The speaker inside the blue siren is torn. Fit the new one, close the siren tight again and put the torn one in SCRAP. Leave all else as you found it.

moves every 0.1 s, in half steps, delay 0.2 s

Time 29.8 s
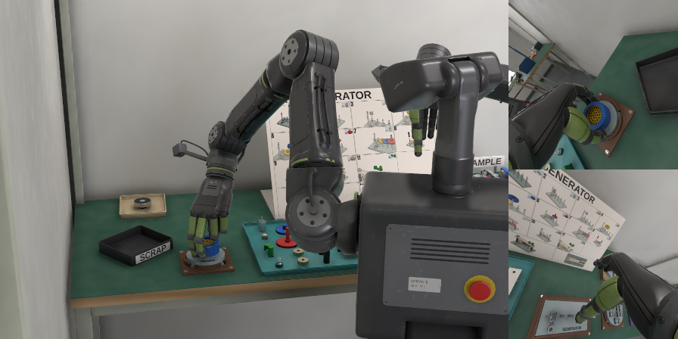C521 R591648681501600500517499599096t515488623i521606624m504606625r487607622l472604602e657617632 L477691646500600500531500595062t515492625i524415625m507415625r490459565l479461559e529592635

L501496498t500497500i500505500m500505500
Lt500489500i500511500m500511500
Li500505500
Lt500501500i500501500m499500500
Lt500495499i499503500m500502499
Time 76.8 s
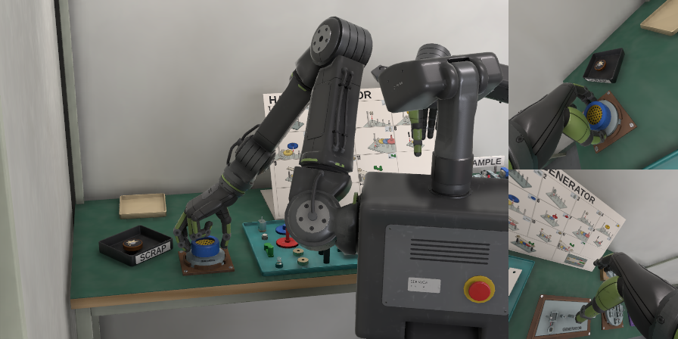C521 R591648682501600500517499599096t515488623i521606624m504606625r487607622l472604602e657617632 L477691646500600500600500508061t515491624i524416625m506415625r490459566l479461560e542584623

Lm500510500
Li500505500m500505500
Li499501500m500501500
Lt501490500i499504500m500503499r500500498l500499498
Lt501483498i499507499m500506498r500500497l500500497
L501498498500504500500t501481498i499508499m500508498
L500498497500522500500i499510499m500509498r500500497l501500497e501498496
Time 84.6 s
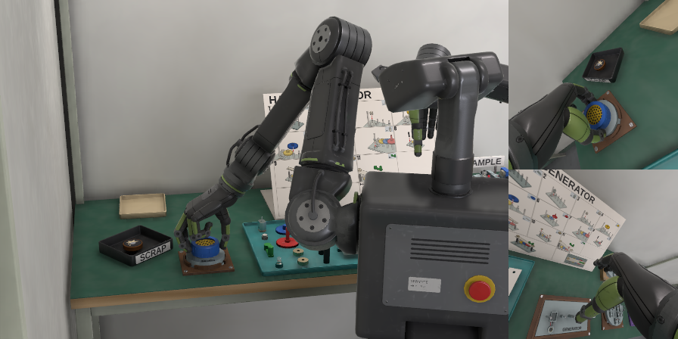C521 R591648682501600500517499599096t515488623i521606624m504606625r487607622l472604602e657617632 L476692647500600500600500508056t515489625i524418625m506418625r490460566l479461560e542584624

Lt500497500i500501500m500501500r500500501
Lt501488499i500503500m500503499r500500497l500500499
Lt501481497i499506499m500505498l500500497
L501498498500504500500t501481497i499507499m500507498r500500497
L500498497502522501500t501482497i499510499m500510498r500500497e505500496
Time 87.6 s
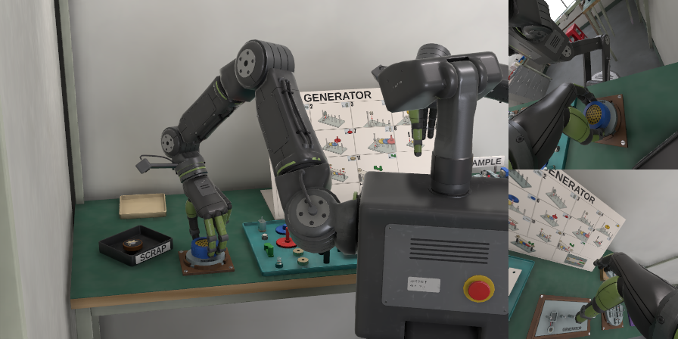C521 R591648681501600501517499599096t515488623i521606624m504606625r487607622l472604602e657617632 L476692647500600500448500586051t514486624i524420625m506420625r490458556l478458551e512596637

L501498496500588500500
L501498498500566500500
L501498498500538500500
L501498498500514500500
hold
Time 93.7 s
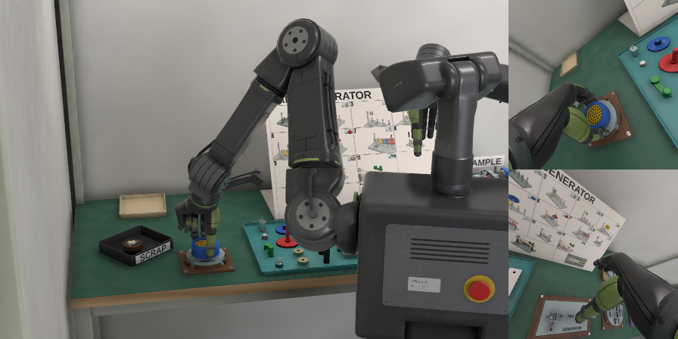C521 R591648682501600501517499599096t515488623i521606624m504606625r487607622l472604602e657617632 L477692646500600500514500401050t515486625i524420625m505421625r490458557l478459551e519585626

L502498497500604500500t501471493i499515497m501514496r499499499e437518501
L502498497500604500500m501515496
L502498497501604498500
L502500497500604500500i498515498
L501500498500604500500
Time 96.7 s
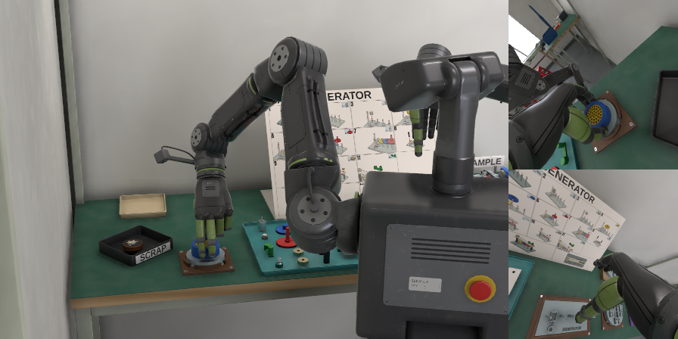C521 R591648682501600500517499599096t515488623i521606624m504606625r487607622l472604602e657617632 L477692647500600500493500600049t521486624i523420625m504422625r489457556l478458551e523596639

Lt491472494i500514498m502512497
L498500496500504503500t494488498i500506499m501505499
Lt500501500i500499500m500499500
Lt500503500i500497500m500497500
Lt499504500i500496500m500496500
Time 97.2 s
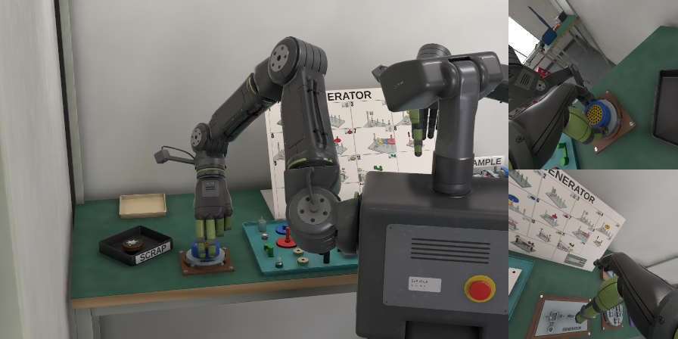C521 R591648682501600500517499599096t515488623i521606624m504606625r487607622l472604602e657617632 L477692647500600500494500600050t522486624i523420625m503422625r489457556l478458551e523596639

Lt497511500i500489500m501489500r500501502l500501501
Lt495510500i500492500m502490500r500502506l501502506
Lt495506500r500501504l500501504
L501496498i501500500r501502504l501501503
L501486498t498499500m501500500r500501505l501501503
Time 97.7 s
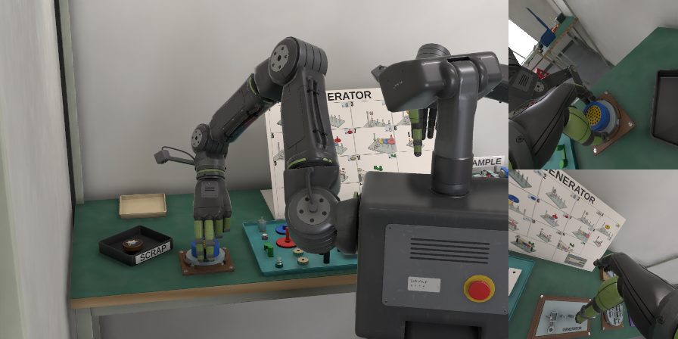C521 R591648682501600500517499599096t515488623i521606624m504606625r487607622l472604602e657617632 L476693646500600500495500600073t517498624i523410625m505410625r490459560l478460555e524596639

L501472498
L500452497500496500500
L498436496500492500500r500500502l500500502
L486430495500472500500
L471432488500446500500e459490482
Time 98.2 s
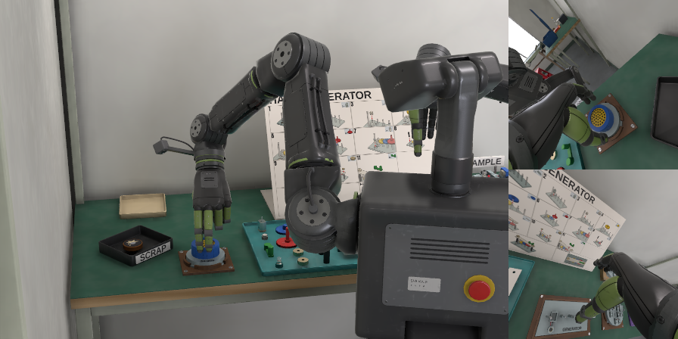C521 R591648682501600500517499599096t515488623i521606624m504606625r487607622l472604602e657617632 L476684646500600500493500600072t515497624i524410625m506410625r490460565l479461558e525592636

L459440485500426500500e438498486
L456450482500416500500e433506490
L462460484500426500500
L472470487500446500500
L486482492500470500500
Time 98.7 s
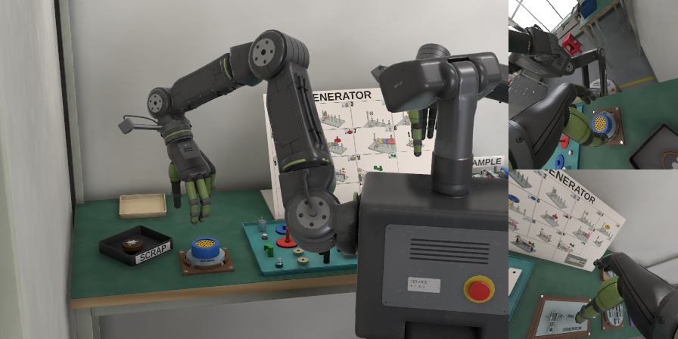C521 R590648682501600501517499599096t515488623i521606624m504606625r487607622l472604602e657617632 L467670643500600500440500580072t515497624i524410625m506410625r490460566l478461559e515591633

L496492495500488500500
hold
hold
hold
hold
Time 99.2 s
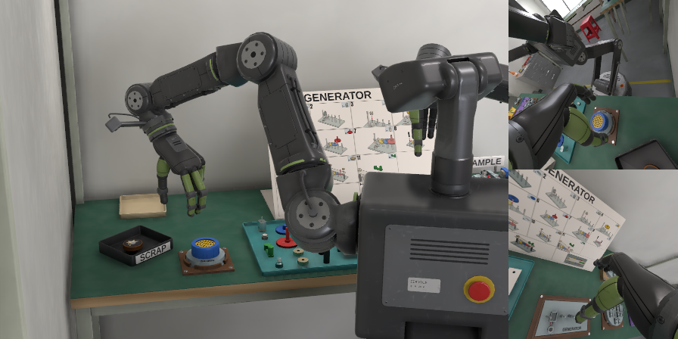C521 R591648682501600500517499599096t515488623i521606624m504606625r487607622l472604602e657617632 L464667642500600500426500567072t515497624i524410625m506410625r490460566l478461559e509592632

hold
hold
hold
L501498498
hold
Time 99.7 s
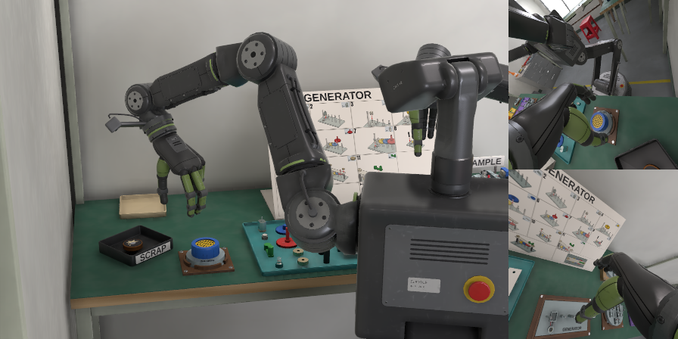C521 R591648682501600500517499599096t515488623i521606624m504606625r487607622l472604602e657617632 L464667642500600500426500567072t515497624i524410625m506410625r490460566l478461559e509592632

done
